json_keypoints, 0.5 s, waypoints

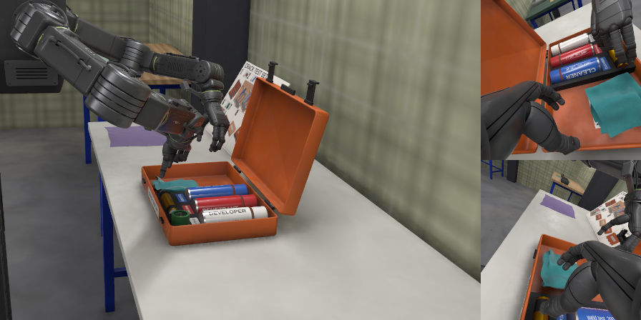R 356 -150 102, -25 13 -96, 35 94 4, 59, tips 13 1 104, 20 73 105, 5 73 105, -8 34 55, -18 33 50. L 500 -18 122, -26 8 -96, -38 91 18, 54, tips 13 -6 104, 20 -73 105, 5 -73 105, -8 -34 55, -18 -33 50. Base. Camera 84 -1526 607, 31 90 -32, 95 -31 5
{"right": {"points": [385.3, -165.7, 217.5, 341.8, -186.6, 100.8, 369.5, -112.8, 103.9], "thumb": [12.6, 1.3, 104.3], "index": [19.5, 72.9, 105.3], "middle": [5.2, 72.7, 105.3], "ring": [-8.2, 33.9, 55.2], "little": [-17.9, 32.8, 49.9]}, "left": {"points": [531.8, -26.8, 237.4, 486.1, 15.8, 128.5, 514.0, -51.5, 115.6], "thumb": [12.8, -6.1, 104.5], "index": [19.9, -72.9, 105.4], "middle": [5.1, -72.7, 105.3], "ring": [-8.0, -33.6, 55.2], "little": [-17.6, -32.5, 49.8]}, "base": [0.0, 0.0, 0.000]}

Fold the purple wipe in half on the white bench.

{"right": {"points": [418.7, -141.0, 221.5, 352.4, -176.4, 120.7, 395.1, -118.9, 100.0], "thumb": [12.6, 6.3, 104.3], "middle": [5.2, 72.8, 105.4], "ring": [-8.2, 33.9, 55.4], "little": [-17.3, 32.9, 49.1]}, "left": {"points": [552.3, 70.4, 242.0, 492.6, 89.9, 133.2, 545.1, 38.8, 120.6], "thumb": [12.8, -5.5, 104.5], "index": [19.7, -72.9, 105.8], "middle": [5.2, -72.4, 105.6], "little": [-17.2, -32.6, 49.2]}, "base": [0.0, 0.2, 0.000]}
